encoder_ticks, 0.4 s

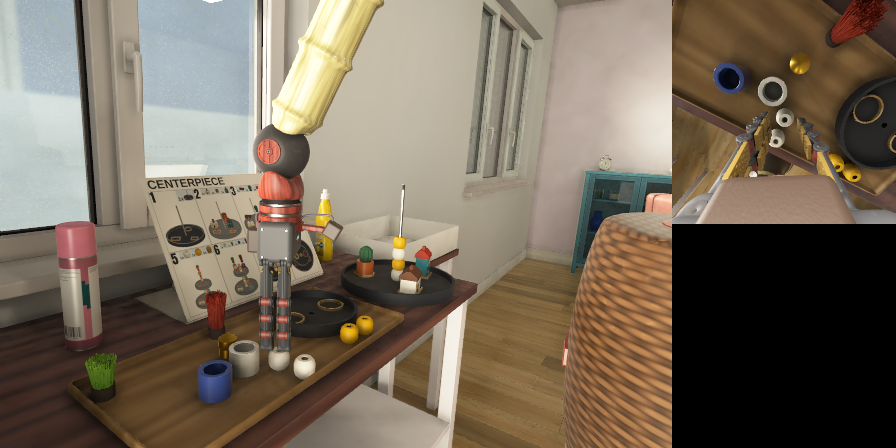R joints -15 36 33 86 0 26 -15, 589 147 72, 0 0 -100, 49 -87 0, 43. Torso joints 328. Base. Camera 198 611 361, 53 -83 -19, -84 -54 4
1881,2453,2418,3024,2045,2343,1883,43,328,0,0,2048

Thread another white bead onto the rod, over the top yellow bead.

1884,2452,2418,3025,2045,2343,1879,43,328,0,0,2048
